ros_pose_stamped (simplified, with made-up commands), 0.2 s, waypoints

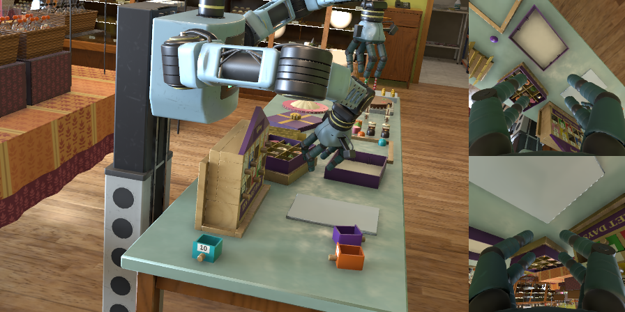R 350 20 123, -29 39 -87, -80 -60 1, 35, tips 19 -26 131, 19 25 131, -19 25 131, -19 -25 131. L 423 279 318, 1 0 -100, 64 -77 0, 54, tips 19 36 131, 19 -35 131, -19 -35 131, -19 36 131. Base. Camera 433 -1386 582, -20 93 -32, 97 23 9
right_pose: {position: {x: 0.3498, y: 0.0201, z: 0.1233}, orientation: {x: -0.865, y: 0.435, z: 0.225, w: 0.110}}
right_gripper: {position: 0.0350}
right_thumb: {thumb_x: 0.0186, thumb_y: -0.0260, thumb_z: 0.1308}
right_index: {index_x: 0.0186, index_y: 0.0252, index_z: 0.1306}
right_middle: {middle_x: -0.0186, middle_y: 0.0250, middle_z: 0.1308}
right_ring: {ring_x: -0.0186, ring_y: -0.0253, ring_z: 0.1308}
left_pose: {position: {x: 0.4234, y: 0.2793, z: 0.3184}, orientation: {x: 0.941, y: 0.340, z: 0.003, w: 0.000}}
left_gripper: {position: 0.0545}
left_thumb: {thumb_x: 0.0186, thumb_y: 0.0356, thumb_z: 0.1312}
left_index: {index_x: 0.0186, index_y: -0.0351, index_z: 0.1312}
left_middle: {middle_x: -0.0186, middle_y: -0.0350, middle_z: 0.1312}
left_ring: {ring_x: -0.0186, ring_y: 0.0355, ring_z: 0.1310}
base: {forward: 0.0000, left: 0.0000, turn_left: 0.000}

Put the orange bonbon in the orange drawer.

right_pose: {position: {x: 0.3753, y: 0.0760, z: 0.1115}, orientation: {x: -0.764, y: 0.570, z: 0.241, w: 0.182}}
right_gripper: {position: 0.0367}
right_thumb: {thumb_x: 0.0186, thumb_y: -0.0266, thumb_z: 0.1309}
right_index: {index_x: 0.0186, index_y: 0.0265, index_z: 0.1308}
right_middle: {middle_x: -0.0186, middle_y: 0.0262, middle_z: 0.1310}
right_ring: {ring_x: -0.0186, ring_y: -0.0266, ring_z: 0.1310}
left_pose: {position: {x: 0.4236, y: 0.2795, z: 0.3182}, orientation: {x: 0.941, y: 0.340, z: 0.003, w: 0.000}}
left_gripper: {position: 0.0543}
left_index: {index_x: 0.0186, index_y: -0.0350, index_z: 0.1313}
left_middle: {middle_x: -0.0186, middle_y: -0.0358, middle_z: 0.1313}
left_ring: {ring_x: -0.0186, ring_y: 0.0358, ring_z: 0.1310}
base: {forward: -0.0001, left: 0.0001, turn_left: 0.000}
